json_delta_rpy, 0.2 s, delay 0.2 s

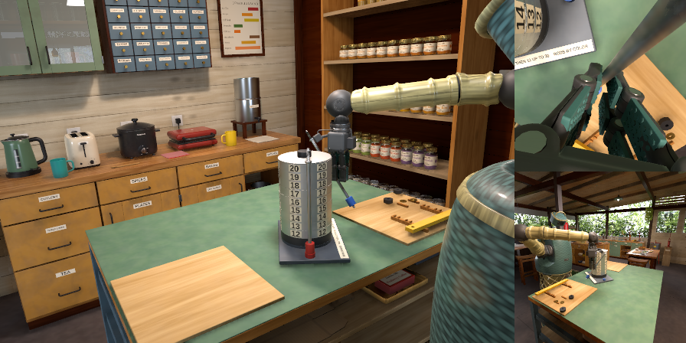R 774 -151 164, 0 0 -100, 56 -83 0, 9. Camera -212 561 529, 88 -38 -27, -41 -91 -6

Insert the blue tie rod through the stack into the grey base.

{"arm": {"position": {"x": 13.0, "y": 19.3, "z": 5.6}, "rotation": {"roll": 5.0, "pitch": -4.2, "yaw": 13.6}, "grip": 0.00}}
